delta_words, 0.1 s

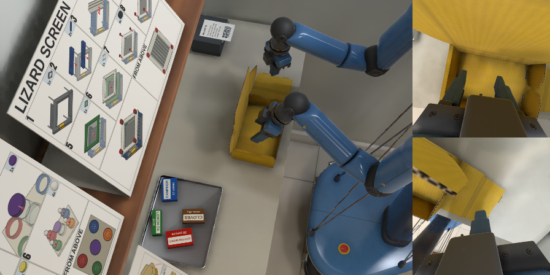R 184 1536 1054, -3 100 1, -41 -2 91, 0. L 118 1535 826, -43 89 12, 26 0 96, 57. Base. Camera 2506, -3 89 46, 100 3 0

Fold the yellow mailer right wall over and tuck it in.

R right 4 down 10 away 14 cw 9 L right 1 down 32 away 2 tipright 1 open 33 B500500500
